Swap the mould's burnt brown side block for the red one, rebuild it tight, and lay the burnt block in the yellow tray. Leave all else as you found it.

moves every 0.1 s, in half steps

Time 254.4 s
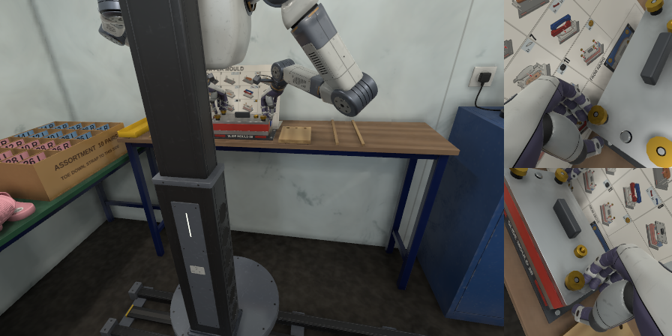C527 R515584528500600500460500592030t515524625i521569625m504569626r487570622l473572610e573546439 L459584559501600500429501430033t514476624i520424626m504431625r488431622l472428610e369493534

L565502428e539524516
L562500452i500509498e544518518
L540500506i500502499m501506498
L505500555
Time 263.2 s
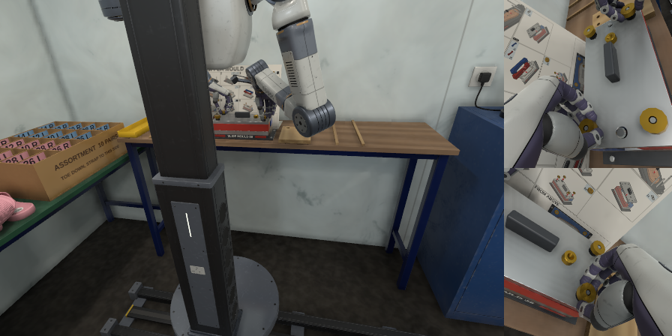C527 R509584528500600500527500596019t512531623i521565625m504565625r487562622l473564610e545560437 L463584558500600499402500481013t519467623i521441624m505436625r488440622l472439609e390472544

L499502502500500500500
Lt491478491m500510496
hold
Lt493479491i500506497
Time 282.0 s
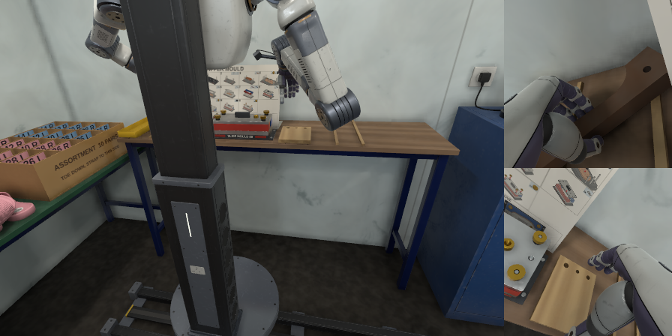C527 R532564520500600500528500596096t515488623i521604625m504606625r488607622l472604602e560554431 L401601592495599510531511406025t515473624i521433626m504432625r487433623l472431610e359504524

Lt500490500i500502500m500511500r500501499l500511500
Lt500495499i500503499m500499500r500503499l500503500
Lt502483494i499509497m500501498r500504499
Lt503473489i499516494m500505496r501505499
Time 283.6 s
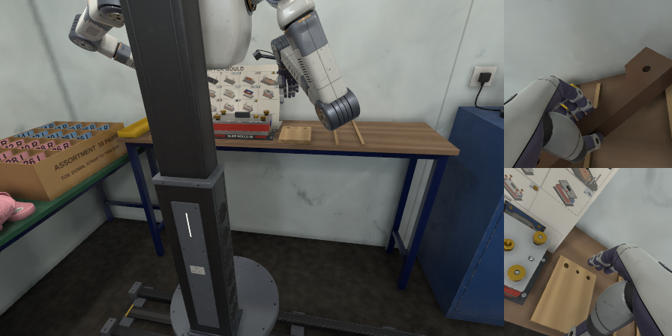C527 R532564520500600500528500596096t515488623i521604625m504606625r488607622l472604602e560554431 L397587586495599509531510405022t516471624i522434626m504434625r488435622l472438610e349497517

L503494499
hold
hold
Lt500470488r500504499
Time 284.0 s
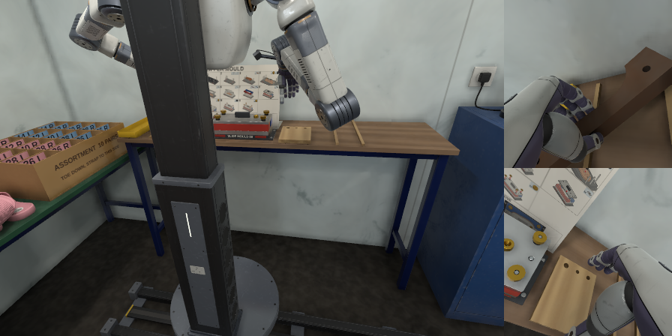C527 R532564520500600500528500596096t515488623i521604625m504606625r488607622l472604602e560554431 L397587586495599509531510405022t516471624i522434626m504434625r488435622l472438610e350496518

hold
R501500496 L501492498502500501500
R501500496
hold
hold
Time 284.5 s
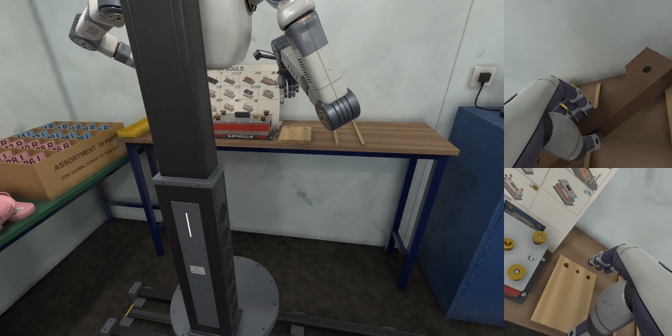C527 R532564520500600500528500596096t515488623i521604625m504606625r488607622l472604602e560554431 L397587586495599510531511406022t516471624i522434626m504434625r487434622l472438610e350496518

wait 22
Lt499470488
hold
hold
hold
hold
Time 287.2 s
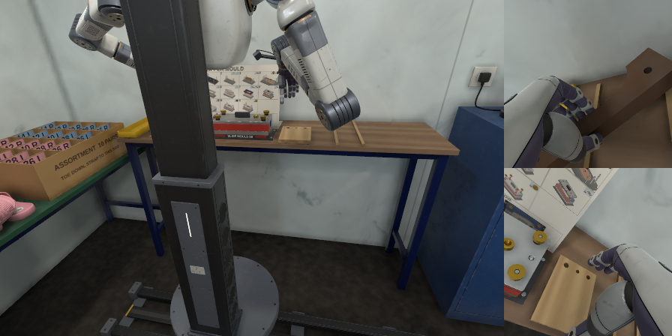C527 R532564520500600500528500596096t515488623i521604625m504606625r488607622l472604602e560554431 L397587586495599510531511406022t515471624i522435626m504434625r487434622l472438610e350496518

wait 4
L491494497500494500500
L479496494500486500500
L462496493500478500500
L450498490502472501500
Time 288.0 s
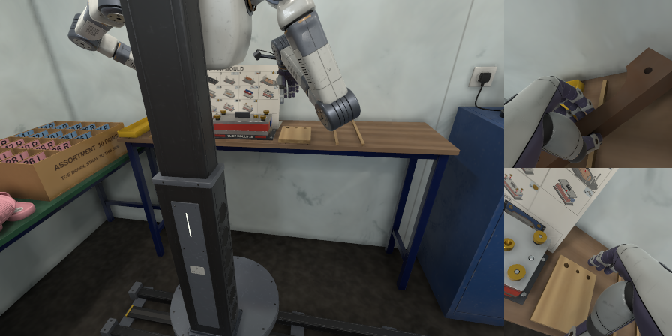C527 R532564520500600500528500596096t515488623i521604625m504606625r488607622l472604602e560554431 L393587585495599509539510408022t515471624i522435626m504434625r487434622l472438610e349496517

L442498490502466501500
L438498488500462500500e491496490
L435496491500462500500e494496494
R501500498 L434496493500462500500e492492493
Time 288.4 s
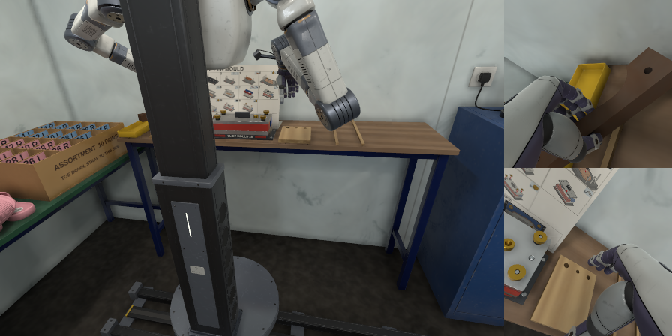C527 R532564520500600500528500596096t515488623i521604625m504606625r488607622l472604602e560554431 L381588584493599508560511421022t515471624i522435626m504434625r487434622l472438610e347496514

L436496496500462500500
L439494499500462500500
L440494502502462501500
L438494505502462501500
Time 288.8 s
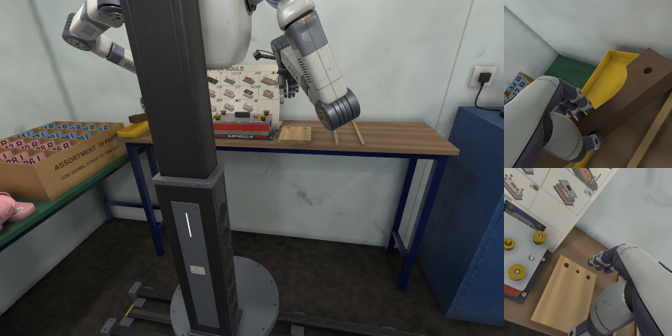C527 R532564520500600500528500596096t515488623i521604625m504606625r488607622l472604602e560554431 L368588583492599506578510439022t515471624i522435626m504434625r487434622l472438610e346496514

L440494508500462500500
L442496509500462500500
L450498508499466502500
L460502505499472502500
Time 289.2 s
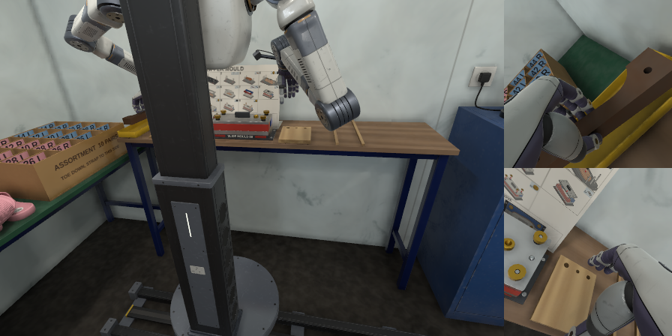C527 R532564520500600500528500596096t515488623i521604625m504606625r488607622l472604602e560554431 L356589585491599503592510461022t515471624i522435626m504434625r487434622l472438610e347497514

L475510504502482501500e512506513
L484516503502490501500e511506510
L494512500t501470488i498519493e506504506
hold
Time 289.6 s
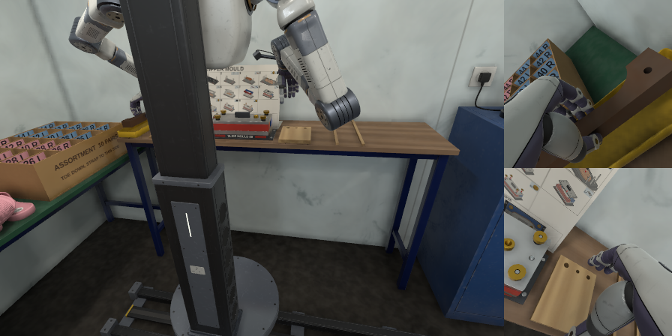C527 R532564520500600500528500596096t515488623i521604625m504606625r488607622l472604602e560554431 L352592586490599503595510469022t515471624i521435626m504434625r487434622l472438610e349499516

L501494498
hold
hold
hold
hold
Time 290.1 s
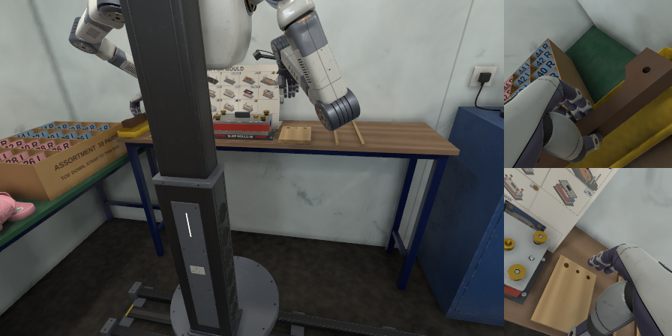C527 R532564520500600500528500596096t515488623i521604625m504606625r488607622l472604602e560554431 L352592586490599503595510469022t515471624i520435626m504434625r487434622l472438610e349499516

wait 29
L501496498
L500514500499500502500
L502532501497500501500
L502540501
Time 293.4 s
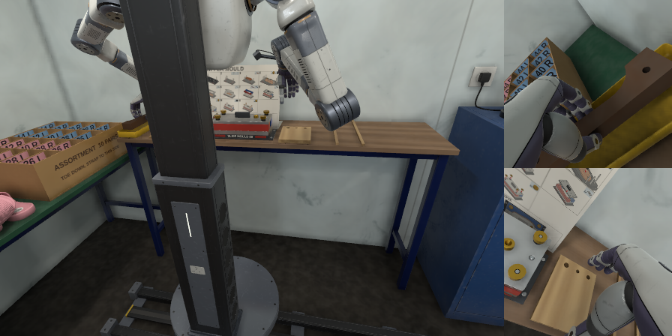C527 R532564520500600500528500596096t515488623i521604625m504606625r488607622l472604602e560554431 L352596586490599502595510469022t515471624i520435626m504434625r487434622l472438610e351501517

L502534501
L501524498
L501516498
L501506498
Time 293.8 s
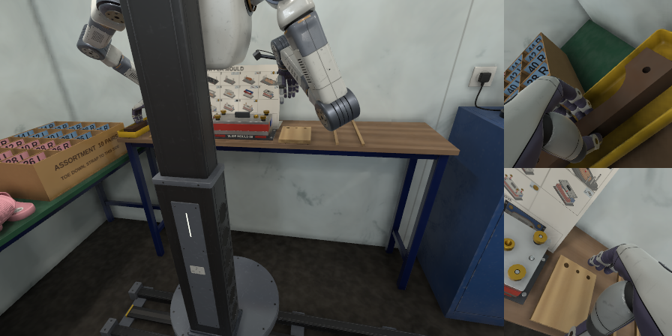C527 R532564520500600500528500596096t515488623i521604625m504606625r488607622l472604602e560554431 L352602586490599502595510469022t515471624i520435626m504434625r487434622l472438610e354504519

hold
hold
hold
hold
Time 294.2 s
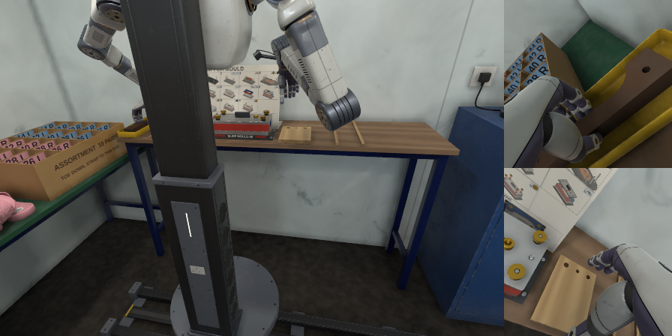C527 R532564520500600500528500596096t515488623i521604625m504606625r488607622l472604602e560554431 L352602586490599502595510469022t515471624i520435626m504434625r487434622l472438610e354505519

L500496500
hold
hold
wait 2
L501494498
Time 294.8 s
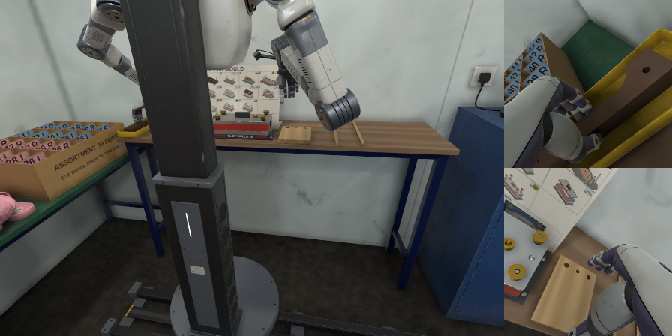C527 R532564520500600500528500596096t515488623i521604625m504606625r488607622l472604602e560554431 L352602586490599502595510469022t515471624i520435626m504434625r487434622l472438610e354505519

hold
hold
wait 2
L500500500t500483495i500510497m500505498r500502500
Lt500498500i500501500m500501500r500501500
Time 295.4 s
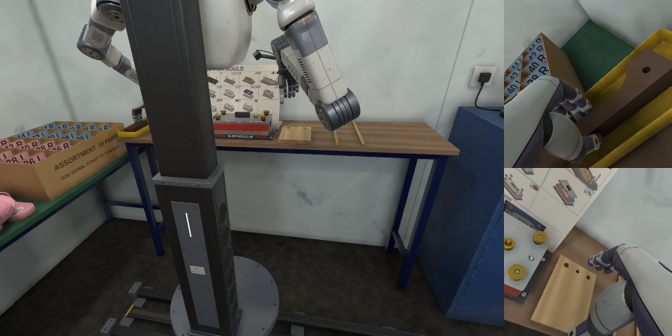C527 R532564520500600500528500596096t515488623i521604625m504606625r488607622l472604602e560554431 L352602586490599502595510469023t515472624i520434626m504434625r487434623l472438610e353505518

Lt500502500i500498500m500498500r500498500l500498500
Lt500503500i500496500m500496500r500496500l500495500
Lt500505500i500495500m500494500r500493499l500491500
Lr500496499l500490500
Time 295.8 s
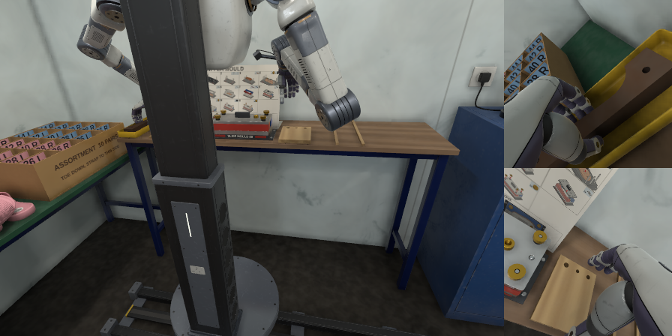C527 R532564520500600500528500596096t515488623i521604625m504606625r488607622l472604602e560554431 L352602586490599502595510469032t515476625i520429626m504429625r487429622l472431610e354505519

Li501499500m500499500
Lt500501500
L500492500
L500478500t500499500
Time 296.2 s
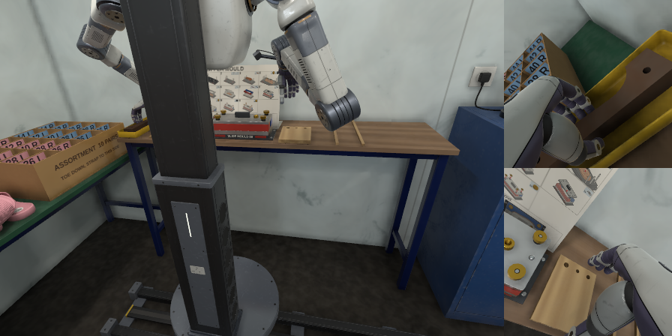C527 R532564520500600500528500596096t515488623i521604625m504606625r488607622l472604602e560554431 L352601586490599502595511469034t515478625i521429626m504429625r487428621l472426610e353504518

L502456501
L501432498
L503412492t500510500i500490500m500490500r501490500l500490500
L505402481t500522500i500478500m500478500r501478500l501482499
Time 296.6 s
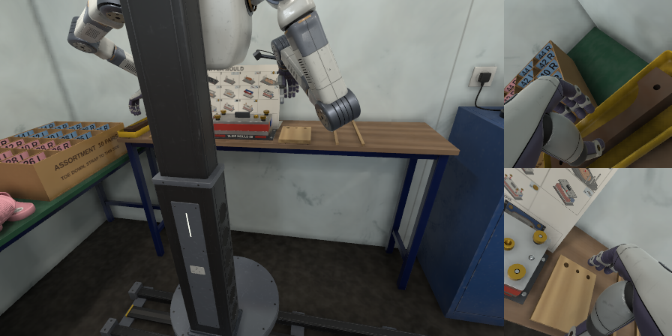C527 R532564520500600500528500596096t515488623i521604625m504606625r488607622l472604602e560554431 L353587585490599502594511469045t515483625i521423626m504423625r487422622l472420610e348498515

L507406469t500532499i500469499m500469500r501475501l499476495e461452467
L511416459t500525498i500476498m500476500r500476500l501484494
L511432457l500488494
L511448464
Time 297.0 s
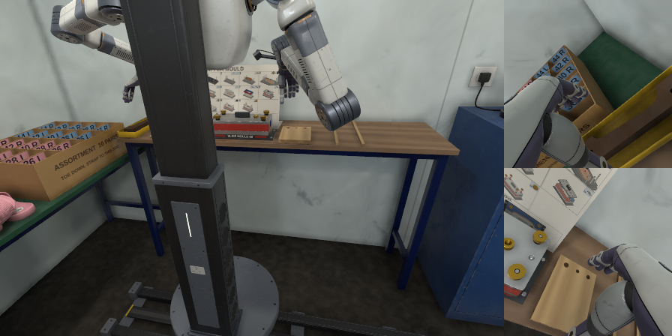C527 R532564520500600500528500596096t515488623i521604625m504606625r488607622l472604602e560554431 L355571577489599502594511469096t515511623i521395624m504395626r488394622l473399604e341490508

L506468477
L503484491
hold
Lm500499500
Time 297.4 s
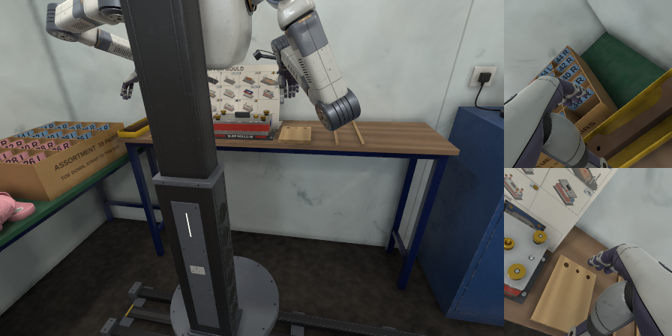C527 R532564520500600500528500596096t515488623i521604625m504606625r488607622l472604602e560554431 L355568575490599502595511469096t515512623i521394624m504394626r488394622l472396603e339489505

L500502500
hold
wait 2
R499500502 L500502500
hold
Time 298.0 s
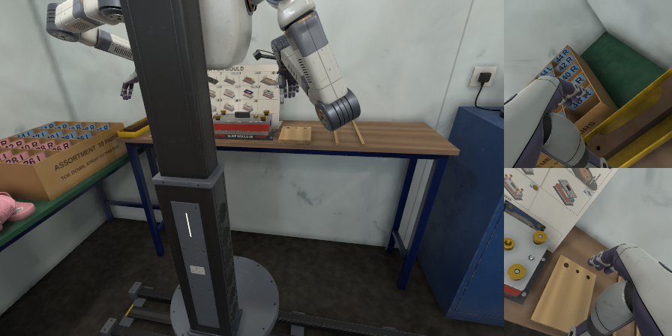C527 R532564520500600500528500596096t515488623i521604625m504606625r488607622l472604602e560554431 L355568575490599502595510469096t515512623i521394624m504394626r488394622l472396603e339489505

hold
hold
hold
hold
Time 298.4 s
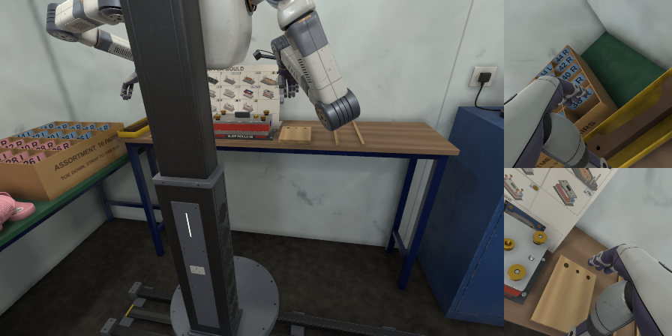C527 R532564520500600500528500596096t515488623i521604625m504606625r488607622l472604602e560554431 L355568575490599502595510469096t515512623i521394624m504394626r488394622l472396603e339489505

hold
hold
hold
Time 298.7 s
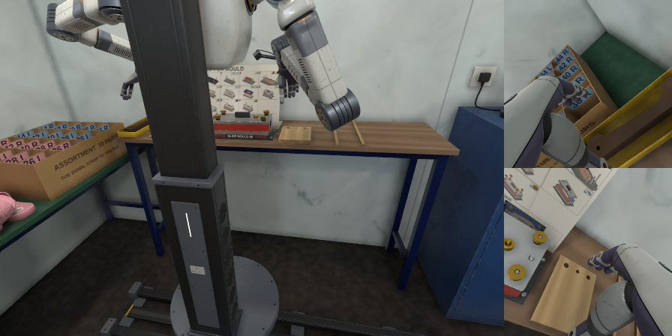C527 R532564520500600500528500596096t515488623i521604625m504606625r488607622l472604602e560554431 L355568575490599502595510469096t515512623i521394624m504394626r488394622l472396603e339489505

hold
hold
hold
hold
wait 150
done
